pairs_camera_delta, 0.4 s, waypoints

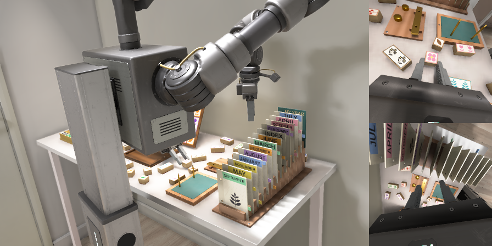R 232 -28 1149, 10 94 33, -22 35 -91, 45. L -6 159 1420, 57 73 -37, -76 29 -59, 30. Base. Camera 1452, -11 -94 -33

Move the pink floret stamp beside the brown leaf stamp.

R: position x=+0 y=+0 z=+0 | L: position x=+1 y=+7 z=+3 rotation rx=+0.0 ry=-0.1 rz=+0.0 grip=+12 | base forward=+0 left=+0 turn_left=+0.0
